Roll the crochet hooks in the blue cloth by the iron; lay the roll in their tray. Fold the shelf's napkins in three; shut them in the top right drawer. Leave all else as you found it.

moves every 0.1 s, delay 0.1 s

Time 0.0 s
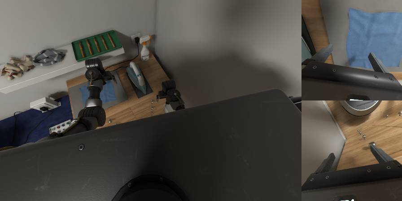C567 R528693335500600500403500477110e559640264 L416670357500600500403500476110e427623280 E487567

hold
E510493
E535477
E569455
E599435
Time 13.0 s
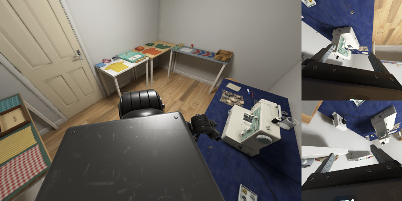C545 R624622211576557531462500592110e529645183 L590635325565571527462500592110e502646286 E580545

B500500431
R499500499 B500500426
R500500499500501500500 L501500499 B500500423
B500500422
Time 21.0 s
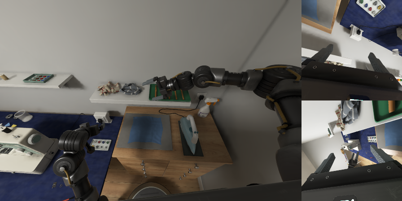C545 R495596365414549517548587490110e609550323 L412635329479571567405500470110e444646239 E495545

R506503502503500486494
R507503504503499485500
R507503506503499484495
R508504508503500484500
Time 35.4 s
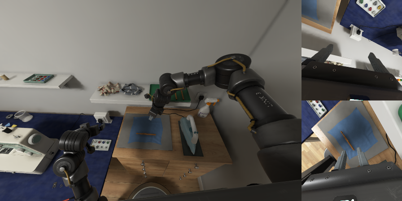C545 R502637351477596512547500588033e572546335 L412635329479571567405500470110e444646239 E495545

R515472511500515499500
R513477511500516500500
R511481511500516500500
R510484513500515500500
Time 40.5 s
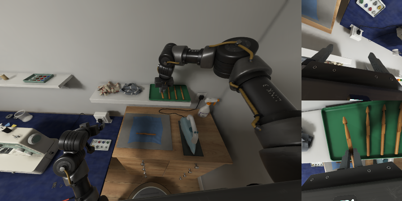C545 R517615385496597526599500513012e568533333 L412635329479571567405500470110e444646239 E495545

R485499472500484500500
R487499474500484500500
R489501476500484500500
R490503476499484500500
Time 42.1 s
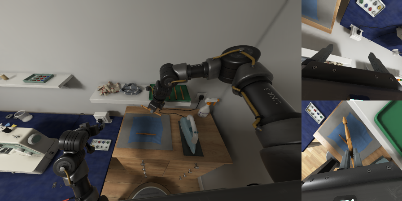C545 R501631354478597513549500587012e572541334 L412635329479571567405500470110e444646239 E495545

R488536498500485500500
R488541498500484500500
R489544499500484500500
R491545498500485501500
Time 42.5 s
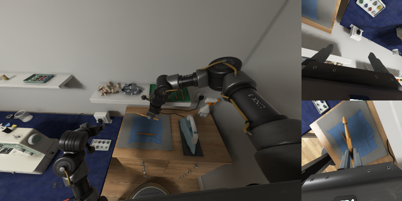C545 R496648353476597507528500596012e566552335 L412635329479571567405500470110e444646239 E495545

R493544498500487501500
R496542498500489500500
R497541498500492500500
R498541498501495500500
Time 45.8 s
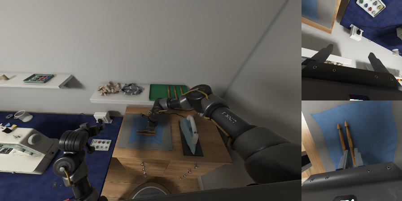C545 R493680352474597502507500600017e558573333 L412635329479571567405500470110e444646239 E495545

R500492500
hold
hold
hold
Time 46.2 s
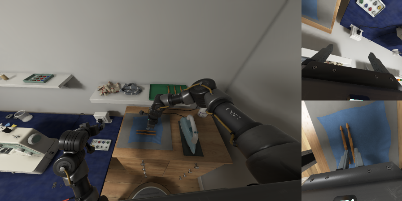C545 R493676352474597502507500600017e558571333 L412635329479571567405500470110e444646239 E495545

R500490496500502500504
R500479492500504500510
R501468491500506500500
R503462490500507500506
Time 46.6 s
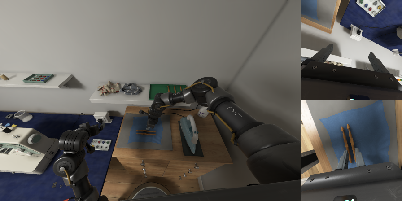C545 R493670350474597502510500599027e561566334 L412635329479571567405500470110e444646239 E495545

R503459492500508500500
R505460495500509500500
R508460499500512500500
R512460503500515500500
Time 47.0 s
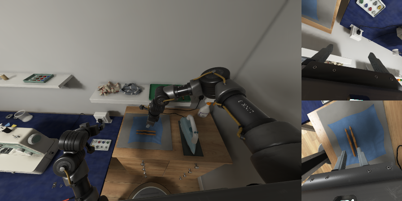C545 R495653347474596506523500597033e567555335 L412635329479571567405500470110e444646239 E495545

R516462506499516500500
R520462508499517500500e518471498
R522464509500517499500
R523467510500517499500
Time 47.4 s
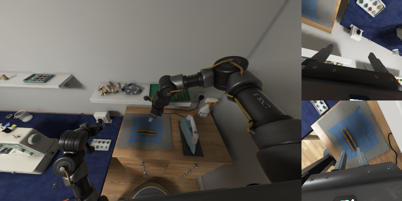C545 R501639349476596511543500590033e573547335 L412635329479571567405500470110e444646239 E495545

R522471511500516500500
R520474512500516500500
R518479513500517500500
R516482514500517500500
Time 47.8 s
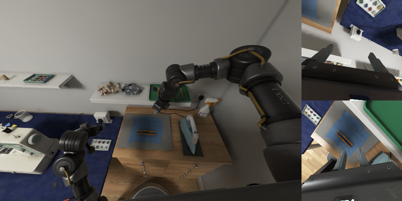C545 R511626355480596517565500576033e582537332 L412635329479571567405500470110e444646239 E495545

R515484517499516500500
R514485519500516499500
R514486522500517499500
R513487523500517500500
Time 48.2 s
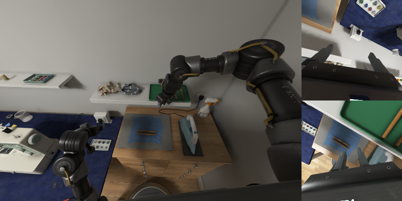C545 R517619362485597521582500558033e583533331 L412635329479571567405500470110e444646239 E495545

R513489525500517500500
R513491525500517500500
R514494526500516500500
R514496527500516500500
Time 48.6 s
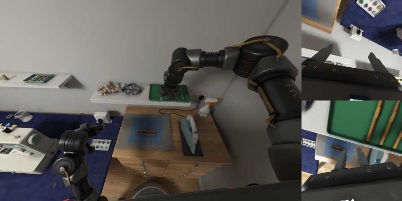C545 R522615371490597523592500539033e583532331 L412635329479571567405500470110e444646239 E495545

R516499529500517499500
R517502531501517499500
R517506533501517500500
R516509533501516500500
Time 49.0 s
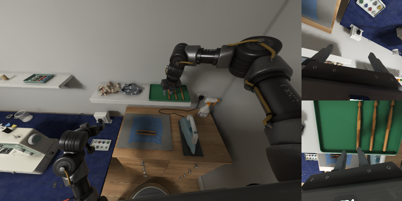C545 R530615385497597525599500512033e579534332 L412635329479571567405500470110e444646239 E495545

R512513527500514500500
R507517519500510500500
R503521511501506500500
R501522505
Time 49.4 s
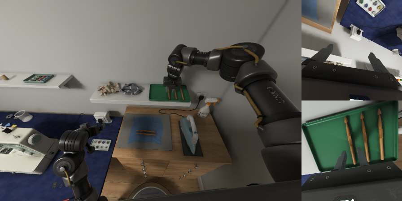C545 R534621395501597525600500494033e573540334 L412635329479571567405500470110e444646239 E495545

R500514502
hold
R500500500
hold
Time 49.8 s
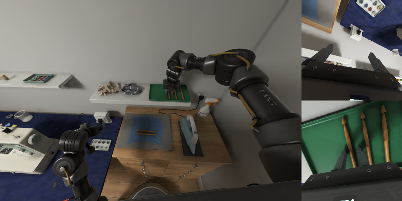C545 R534626396501597526600500493033e572542334 L412635329479571567405500470110e444646239 E495545

hold
R500500500500500500496
hold
hold
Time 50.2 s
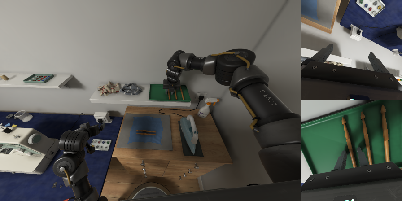C545 R534626396501597526600500493029e572542335 L412635329479571567405500470110e444646239 E495545

R500500499500500500496
hold
R500500500500500500496
hold
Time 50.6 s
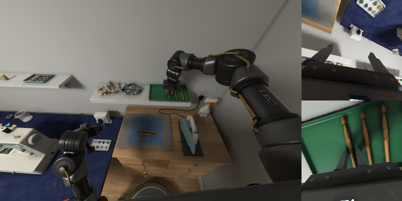C545 R534626396501597526600500493021e573542335 L412635329479571567405500470110e444646239 E495545

R500500500500500500496
hold
R500499500500500500496
hold
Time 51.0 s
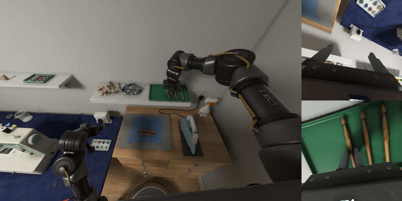C545 R534626396501597526600500493013e572542334 L412635329479571567405500470110e444646239 E495545

R500500500500500500497
hold
R500500500500500500497
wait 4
R500489497e500490499
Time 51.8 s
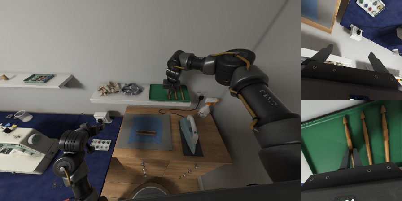C545 R534626396501597526600500493011e572542335 L412635329479571567405500470110e444646239 E495545

R499478495500499500500e503481497
R498475490500496500500
R495480485500493500500
R489488478500489500500
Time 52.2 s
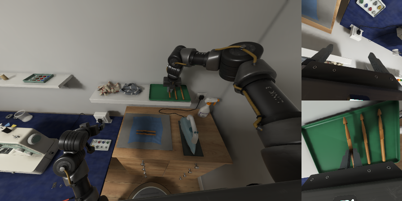C545 R534618393501597526600500497011e575535333 L413635329479571567405500470110e444646239 E495545

R482494474500485500500
R477497471499484500500
R474497470499483500500
R476499472500483500500
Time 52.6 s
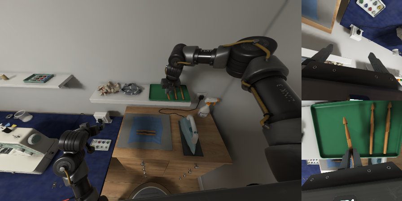C545 R526615382495597525598500518011e578532332 L412635329479571567405500470110e444646239 E495545

R480501474500484500500
R483502476500484500500
R485504478499484500500
R487507478499483500500
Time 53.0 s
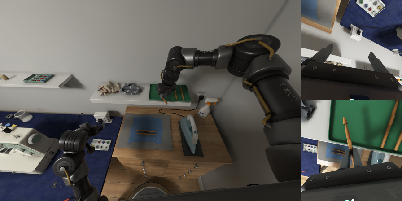C545 R518615371490596524591500541011e578531332 L412635329479571567405500470110e444646239 E495545

R487508478500483500500
R487509479500484500500
R487511479500484500500
R487513481500484501500
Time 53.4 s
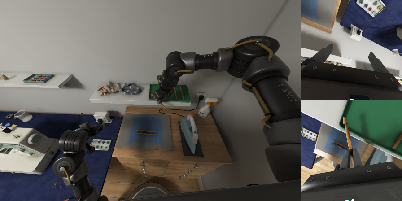C545 R512619363485597521579499561011e578533332 L412635329479571567405500470110e444646239 E495545

R487514483499484501500
R488515485499483500500
R487516487500483500500
R486519490500484500500e490510503
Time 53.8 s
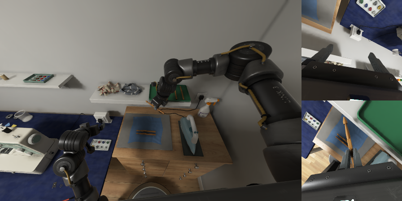C545 R507624356480597517565500576011e577536333 L412635329479571567405500470110e444646239 E495545

R485523491500484500500e489512503
R484529493500484500500
R484537493500484500500
R484543494500484500500
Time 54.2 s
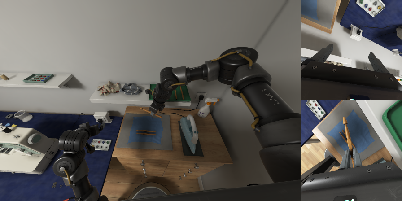C545 R500636352477597511542500591011e571545335 L412635329479571567405500470110e445646240 E495545

R485546494500483501500
R488546495500483501500
R492546496500485500500
R495545497500489500500
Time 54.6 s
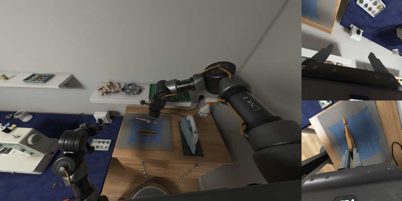C545 R495652350475597505522500598011e565555335 L413635329479571567405500470110e445646239 E495545

R496543498501493500500
R498541498501496501500
R499539498500497501500
R500533499500498500500
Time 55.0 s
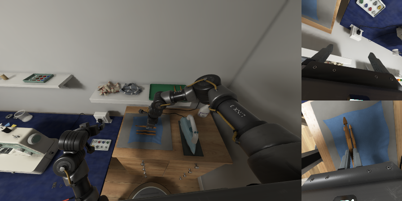C545 R493671349474597502509500600011e560568334 L413635329479571567405500470110e445646239 E495545

R500524500500498500500
R500513500
hold
hold
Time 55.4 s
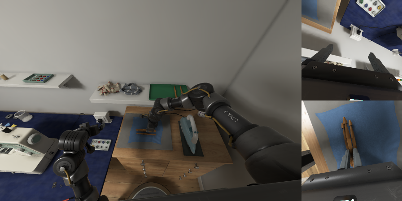C545 R493682349474597501506500600011e558576332 L412635329479571567405500470110e445646239 E495545

hold
R500505500
R500512500
R500515499
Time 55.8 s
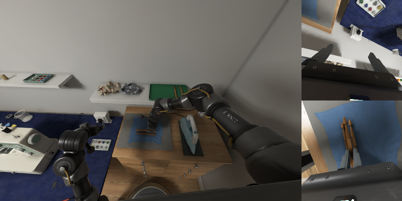C545 R493683349474597501507500600011e557577332 L412635329479571567405500470110e444646239 E495545

R500514500
R500509500
hold
hold
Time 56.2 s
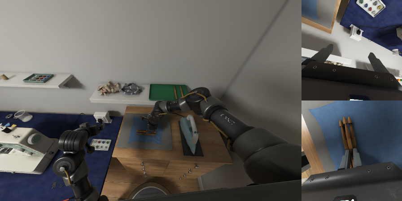C545 R493688349474597501507500600011e556581331 L412635329479571567405500470110e444646239 E495545

R500500500500500500507
hold
hold
hold
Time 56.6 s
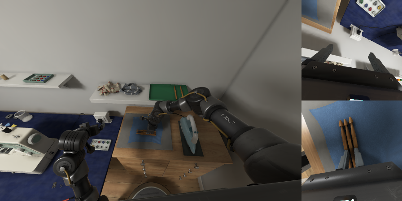C545 R493688349474597501507500600018e556581331 L412635329479571567405500470110e445646240 E495545

hold
hold
R500489500e502489503
R500477500e504480506
